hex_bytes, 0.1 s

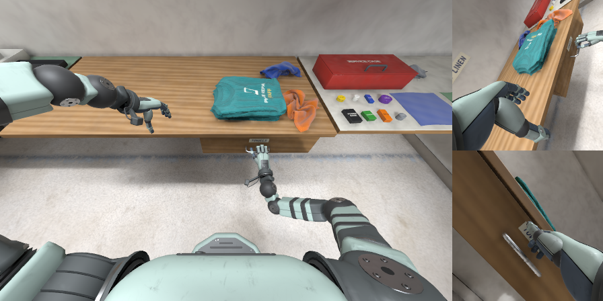R 164 663 436, 0 62 79, 0 -79 62, 0, tips 54 80 67, 20 68 88, 4 71 93, -11 66 89. L -229 383 386, 0 100 1, -48 1 -88, 71, tips 12 2 104, 18 -81 106, 3 -81 105, -11 -81 102. Base. Head 0 55. Camera 1349, 0 82 57, 100 0 0

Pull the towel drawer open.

8027DE823800800800FFF800800800800800800800800800800800800800800800800800800203800800800800800800800800800800800800800800800800800
